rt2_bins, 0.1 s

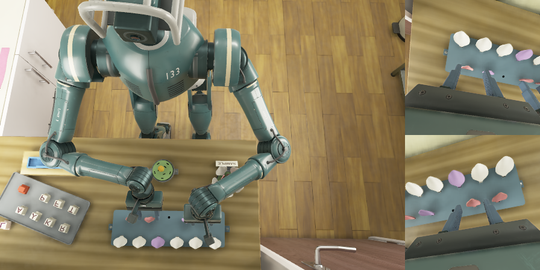R 512 -29 76, 50 0 -86, 1 -100 0, 50. L 525 155 107, 28 0 -96, 2 -100 0, 50. Base. Camera 489 152 1087, -26 0 -97, -3 100 0

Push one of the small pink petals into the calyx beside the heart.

0 130 128 122 128 127 128 139 128 128 128 128 128 128 139 128 128 128
